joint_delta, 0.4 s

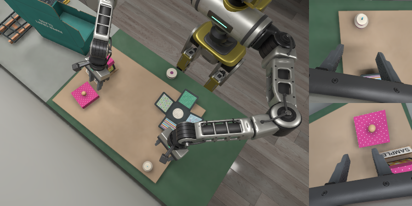R joints 99 40 -104 81 -100 66 -132, 605 -240 143, 40 -3 -91, -6 -100 1, 46. L joints 102 34 -108 79 89 -64 39, 601 186 143, 35 -5 -93, -12 -99 1, 68. Torso joints 430. Base. Camera 666 181 944, -22 -20 -96, -70 71 1

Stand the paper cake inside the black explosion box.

R429485494381450372453500 L418419497318491607404500 T501 B500500500
